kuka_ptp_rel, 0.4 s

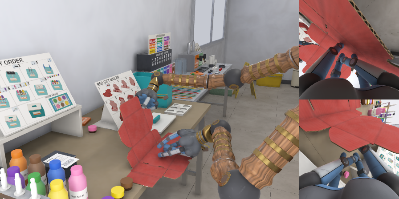R joints 24 59 -52 45 97 -80 -29, 884 -104 880, 4 82 -57, 82 30 49, 0, tips 0 27 161, 32 5 189, -1 36 190, -32 4 190. L joints 41 40 -107 111 -17 -81 78, 683 -3 777, 84 0 -55, -55 0 -84, 0, tips 0 -29 159, 31 -7 189, -1 -37 190, -32 -7 189. Torso joints 301. Base. Camera 265 1083 1377, 40 -87 -29, -91 -42 0

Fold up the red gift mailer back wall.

R: PTP_REL {A1 -0.20, A2 0.17, A3 -0.05, A4 -0.39, A5 0.01, A6 -0.22, A7 -0.25}
R: SET_index({index_x -1.6, index_y -0.8, index_z -0.8})
L: PTP_REL {A1 -0.75, A2 -0.61, A3 1.02, A4 -0.89, A5 0.12, A6 -0.76, A7 0.17}
L: SET_thumb({thumb_x 0.0, thumb_y 0.7, thumb_z -0.4})
L: SET_index({index_x 1.1, index_y 1.2, index_z 0.3})
L: SET_middle({middle_x 0.0, middle_y -1.2, middle_z 0.3})
L: SET_ring({ring_x 0.1, ring_y 3.3, ring_z 0.3})
